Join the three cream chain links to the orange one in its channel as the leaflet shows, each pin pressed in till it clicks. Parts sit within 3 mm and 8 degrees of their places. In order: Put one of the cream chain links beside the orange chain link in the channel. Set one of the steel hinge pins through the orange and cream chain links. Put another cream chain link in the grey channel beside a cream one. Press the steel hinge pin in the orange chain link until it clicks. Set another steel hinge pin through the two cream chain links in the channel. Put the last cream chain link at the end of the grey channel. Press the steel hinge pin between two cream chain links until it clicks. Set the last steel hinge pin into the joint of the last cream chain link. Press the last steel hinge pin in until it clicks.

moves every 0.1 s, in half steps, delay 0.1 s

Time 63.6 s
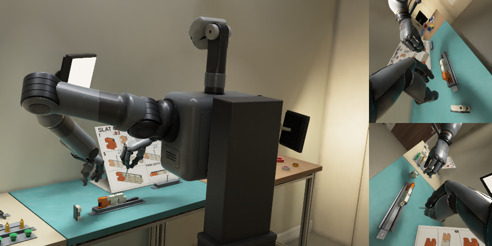C511 R450627664473594521416487448001t518536624i524554625m506553625r487541561e567610665 L419632628480595523444508418034t517478624i526428625m506428624r487460566e410540522

R475500457508498493500 L483524478492526507500
R475500457509498492500 L484522479492526507500
R475506457511498491500 L483526478492528507500
R472514451515498489500 L482536476496536505500
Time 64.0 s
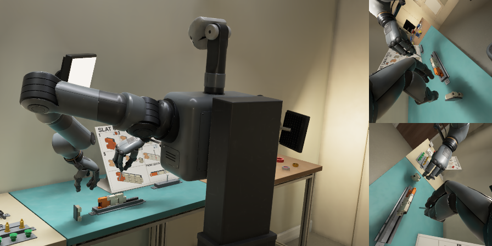C511 R445627654478594527416496446001t518536624i524554625m506553625r487541561e558610665 L415638623479595522429501430034t517478624i526428625m506428624r487460566e409540524

R476522458514498488500 L485542481499536503500e485514522
R485530474512500489500 L490540490503526501500e486512524
R494524490 L495528496503516501500
R501510497503500498500
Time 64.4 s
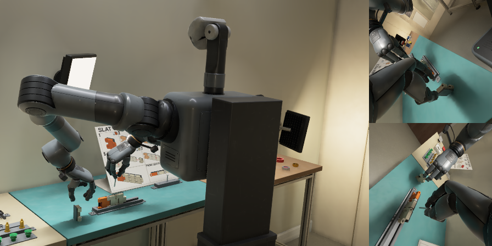C511 R441633648485593535416507446001t518536624i524554625m506553625r487541561e551610663 L412646620483595528416500446034t517478624i526428625m506428624r487460566e407543529

hold
hold
R500500500
R503508501502500495500
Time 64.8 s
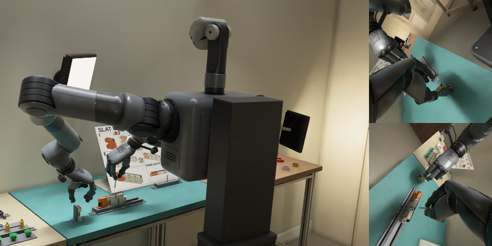C511 R441633648485592536417508446001t518536624i524554625m506553625r487541561e551610663 L413646620483595528416500446034t517478624i526428625m506428624r487460566e407543529

R511524499504500482500
R511526499504500482500
R503518501501500490500
R498510501
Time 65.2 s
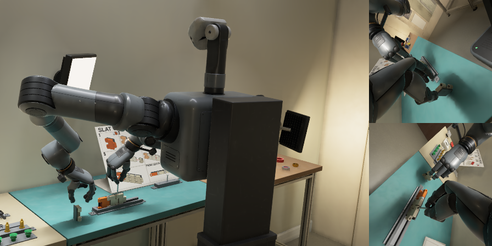C511 R443638649495593537418517446001t518536624i524554625m506553625r487541561e548609664 L413646620483595527416500446034t517478624i526428625m506428624r487460566e407543529

hold
hold
hold
R497504502
R496510505
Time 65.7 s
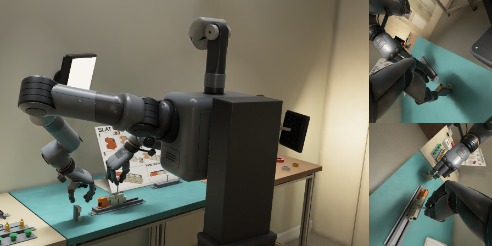C511 R442639649495593537418518446001t518536624i524554625m506553625r487541561e548609663 L413646620483595527416500446034t517478624i526428625m506428624r487460566e407543529

R495512503
R495510503
R498508501
R502508499
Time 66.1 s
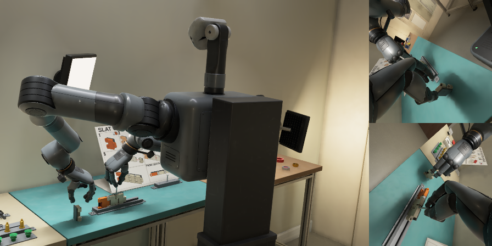C511 R442641649495593537418518446001t518536624i524554625m506553625r487541561e548609663 L413646620483595527416500446034t517478624i526428625m506428624r487460566e407543529

hold
hold
hold
R500506500 L490522499
R500512500t499502499m500499500 L481540499t500497500i500504500m500502500
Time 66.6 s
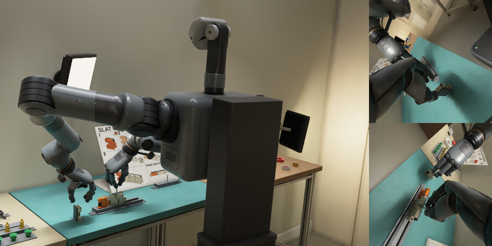C511 R442641649495593537418517446001t518536624i524554625m506553625r487541561e548609663 L412646620483595528416500446034t517478624i526428625m506428624r487460566e406544530

R500512500t500501500i500499500 L485542502t500495500i499507500m500505500
R500508500t500499500i500501500m500501500 L494532501t500495500
R500504500t500499500i500502500 L500522500t500495500i499507499m500505500
Rt500498500i500503500m500502500 L502516499t500496500i499507499m500505500
